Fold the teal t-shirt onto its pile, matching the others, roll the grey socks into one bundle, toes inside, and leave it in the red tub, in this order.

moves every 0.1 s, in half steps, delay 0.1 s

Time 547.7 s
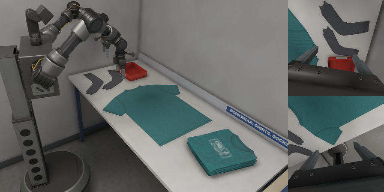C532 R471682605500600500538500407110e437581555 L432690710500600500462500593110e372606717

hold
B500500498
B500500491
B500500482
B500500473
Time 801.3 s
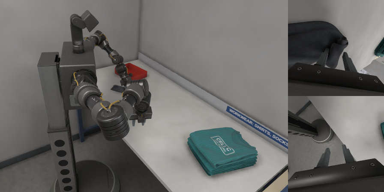C532 R505695491493594533598500519039e482630412 L487754663540581458556442441051e416658715

L481500516521498519508
L483498517521498519500
L482498519521498519509
L482496519520498521500
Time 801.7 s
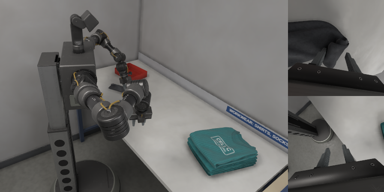C532 R505695491493594533598500519039e482630412 L483754667529591471564459435068e418656715

L479498520521498522508e545480495
L479498520523498523500e552482492
L480498522521498522506
L480498522518498520500
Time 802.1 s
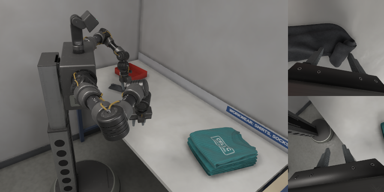C532 R505695491493594533598500519039e482631412 L479753671515598485570479431084e426653714

L479502520517498517500
L485502514514498512500
L490500508507500507500
L495500504502500504500
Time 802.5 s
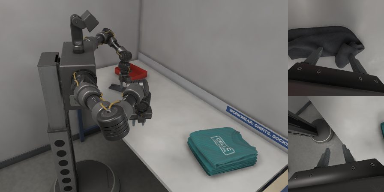C532 R505695491493594533598500519039e482630412 L476753675505600496572493431084e433652712

L497500500500500503503
hold
L500500500
hold
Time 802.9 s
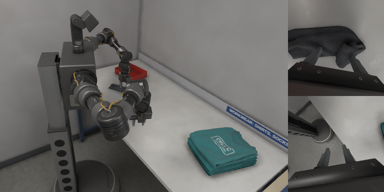C532 R505695491493594533598500519039e482630412 L475753675504600496572495431087e434651712

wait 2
L500494500502502501500
L501486498502504501503
L503476495503508502500
L509474491505512503506
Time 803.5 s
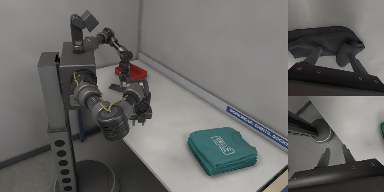C532 R505695491493594533598500519039e482630412 L475752675503600497571496429090e434651712

L520482482508518506500
L530494475509520509504
L535500471509522509500
L532504471510522507500
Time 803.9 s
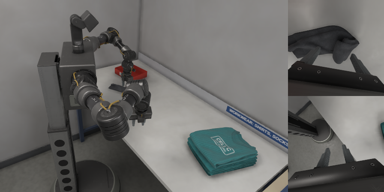C532 R505695491493594533598500519039e482630412 L480749671498600502561503421097e444649709

L520520478508518506500
L509534487507514505500e544514475
L502540494503508502500
L501536498
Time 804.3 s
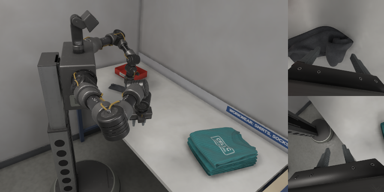C532 R505695491493594533598500519039e482630412 L484753667495600508551510414097e456650702

L500528500
L500516500
L500508500
hold
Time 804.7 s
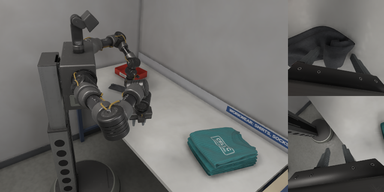C532 R505695491493594533598500519039e482630412 L484759667495600508550510414097e458654701

L500500500
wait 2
L501500498502500501489
L502500497502500501478
L501500496502500501500
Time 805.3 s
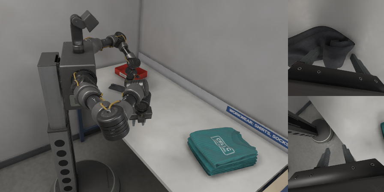C532 R505695491493594533598500519039e482630412 L484759666495599509550510414096e458654700

L501500496502500501475
L502500497503502502500
L502498497504500501490
L503498495506500502500
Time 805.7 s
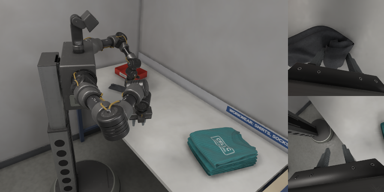C532 R505695491493594533598500519039e482630412 L484759666494599511550512414057e460654699

L503500492505500503490
L504500491505500503500
L505498493505500503490
L505498493505500503500
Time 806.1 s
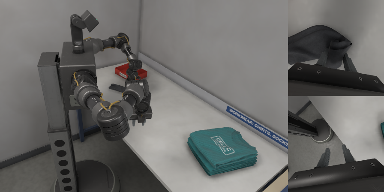C532 R505695491493594533598500519039e482630412 L485759664492599514550516415037e464655696

L505500493505500503490
L504500491
L504498491503500502490
L504498491503500502490
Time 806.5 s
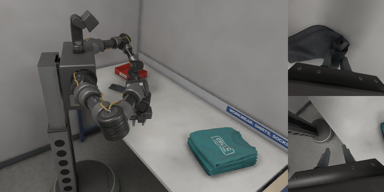C532 R505695491493594533598500519039e482630412 L486758663490598517549520415017e468655693

L505500493502500501493
L503500495
L502500497
hold
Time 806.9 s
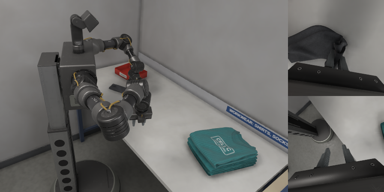C532 R505695491493594533598500519039e482630412 L487758661489598518549521416012e470655691

hold
L501500498500500500494
hold
hold
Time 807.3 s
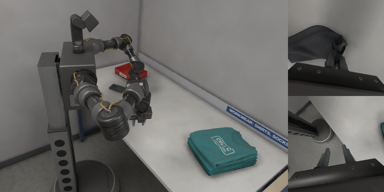C532 R505695491493594533598500519039e482630412 L487758661489598518549521416011e471655691

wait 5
L499500502497500498500
L499498502493500495500
L499496502487500491500
L499496502479500488500
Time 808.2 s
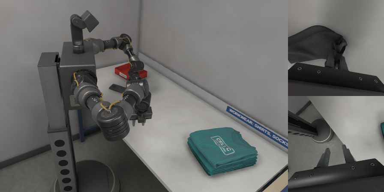C532 R505695491493594534598500519039e482630412 L487758661491598516549518415011e469655693

L495496504473500486500
L496496502470500484500
L498496503469498481500
L498494503469498481500
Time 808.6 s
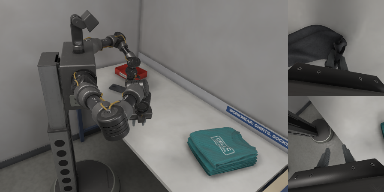C532 R505695491493594534598500519039e482631412 L487757661500600499550499414011e455655703

L498494503469498481500
L498494503469496481500
L499494504469496481500
L497496505469496481500
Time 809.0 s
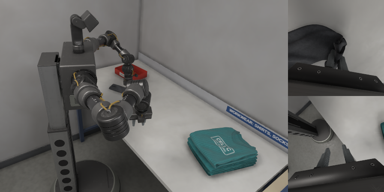C532 R505695491493594534598500519039e482631412 L486756662513597478550475417011e437656711

L497498505469496481500
L498498503469496481500
L499498504471496479500
L497498505471496479500
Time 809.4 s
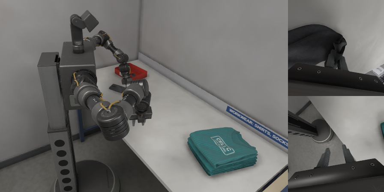C532 R505695491493594534598500519039e482631412 L486756663526587459547451427010e422658714

L497498505471496479500
L497498505471496479500
L497498505472496481500
L497498505477496484500
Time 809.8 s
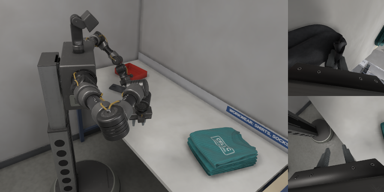C532 R505695491493594534598500519039e482630412 L485755664539573443541431440010e413660715

L498498503484498489500
L499500502489498492500
hold
hold
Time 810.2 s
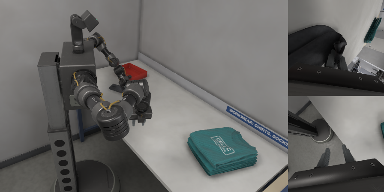C532 R505695491493594534598500519039e482630412 L484755665546561436535421450010e411663714

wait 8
L500498500498500499500
hold
L500500500
hold
hold
hold
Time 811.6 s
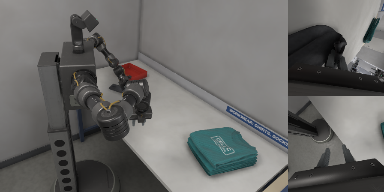C532 R505695491493594533598500519039e482630412 L485755665546560435535420451010e410663714

L501498498500500500509
L502498497
L503496495500500500510
L502496497500500500506
L501494498500500500505
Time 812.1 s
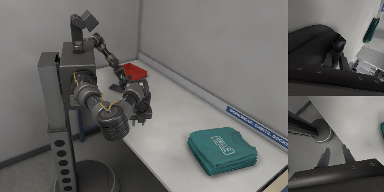C532 R505695491493594533598500519039e482630412 L485755664546560435535420451020e411663714

L499494502
L495494507500500500509
L485494521502500501500
L475492536505500503504
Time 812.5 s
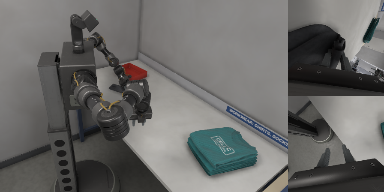C532 R505695491493594533598500519039e482630412 L484754665546561435535420450028e410662714

L470486543513500509500
L471482541522500518504
L481478528529500521500
L488478514531502522500
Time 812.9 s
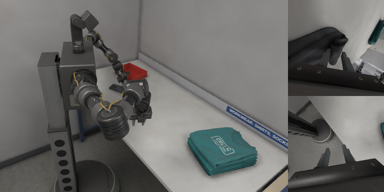C532 R505695491493594533598500519039e482630412 L479751674541571443542430442036e404657715

L495480504531502522500
L500480500530502523505e532482503
L502482497528502522500
L505482496529502521503
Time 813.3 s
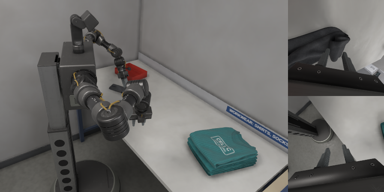C532 R505695491493594533598500519039e482630412 L478746675528587460550451429041e405653716

L503486495531502522500
L505486493531502522500
L505490493529502521500
L505494493529502521504
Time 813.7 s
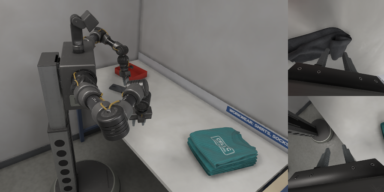C532 R505695491493594533598500519039e482630412 L478743674514597479555475420044e417651715

L506498492529502521500
L508500489529502521500
L509502487529502521500e619484459
L511502484529502521503e624480448
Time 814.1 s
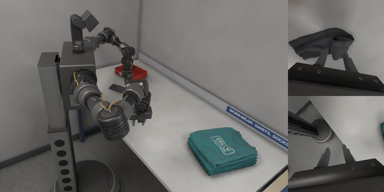C532 R505695491493594533598500519039e482630412 L479743672500600500556500417048e437650711

Re500502500 L513502482531502519500e625476436
L514502480531502519500e622476427
L513502482527502517500e611476419
L513504482523502516500e594482422
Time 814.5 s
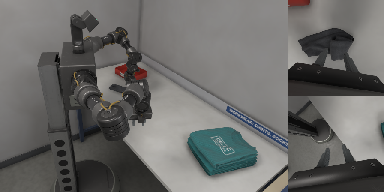C532 R505695491493594533598500519039e482631412 L482743668487597521553525419051e462645699

L509504487516502511500e566486441
L505502493511502508500e541494458
L500502497e520496478
hold
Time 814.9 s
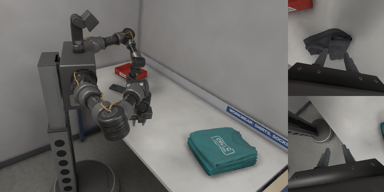C532 R505696491493594533598500519039e482630412 L484744666480593532549538422051e476642686

hold
hold
L503504495497500498500
L504510491493500495500
L506520485489502492500
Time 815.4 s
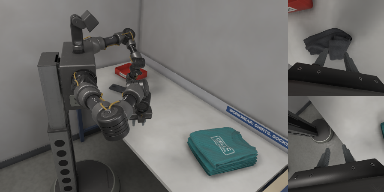C532 R505695491493594534598500519039e482631412 L484744666480593531549537421051e477642685

L505528482485504490500
L504536488484502491500
L501542496486500492500
L499542502490500493500
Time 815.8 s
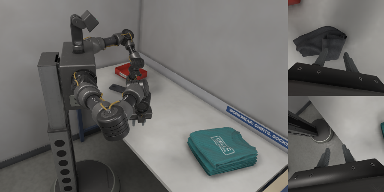C532 R505695491493594534598500519039e482631412 L485750663486596523550527418051e474645689

L499536502
L499526502497500498500
L500516500498500499500
L500508500
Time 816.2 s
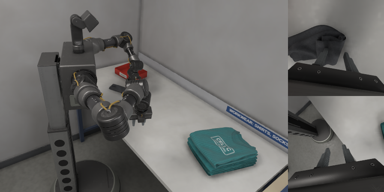C532 R505695491493594533598500519039e482631412 L485757663489598518551521416051e471651691

hold
hold
L499502502500500500495
L497502505500500500489
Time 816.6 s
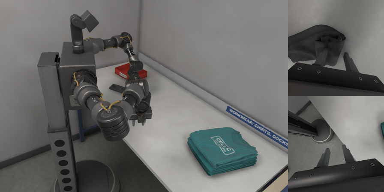C532 R505695491493594534598500519039e482631412 L485758663489598518551521416051e471652691

L495502507503500502500
L495502507505500503494
L495502507507500505500
L495502507507500505493
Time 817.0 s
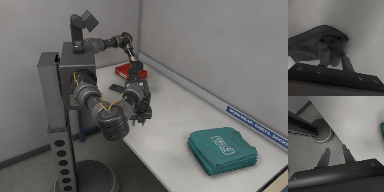C532 R505695491493594534598500519039e482631412 L484758664488597521550524417034e471652691

L495502507508500506500
L495502507511500505493
L495502507514500508500
L495502507515500510494
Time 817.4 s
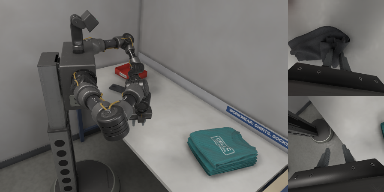C532 R505695491493594533598500519039e482631412 L483758665484595528549532419021e475652687

L495502507518500513500
L495500507521500512492
L495500507516500509500
L495500507
